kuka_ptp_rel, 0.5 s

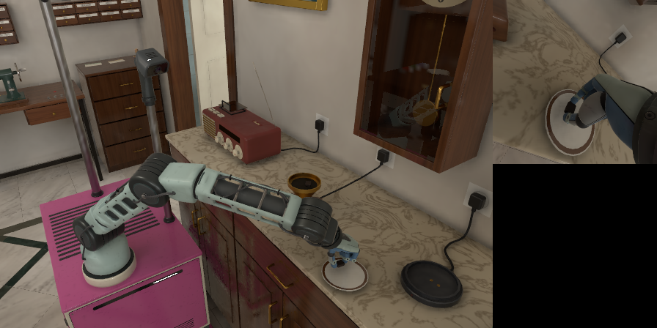R joints -22 44 19 56 18 57 -56, 917 433 35, -1 1 -100, 12 99 1, 11, tips 12 22 104, 13 55 105, 5 37 56, -8 35 49, -18 34 45. Camera 1435 -144 755, -76 44 -49, 52 85 -4

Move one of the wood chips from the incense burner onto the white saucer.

PTP_REL {A1 -0.02, A2 0.79, A3 0.20, A4 -1.05, A5 -0.14, A6 0.76, A7 -0.67}
GRIP(0.0)
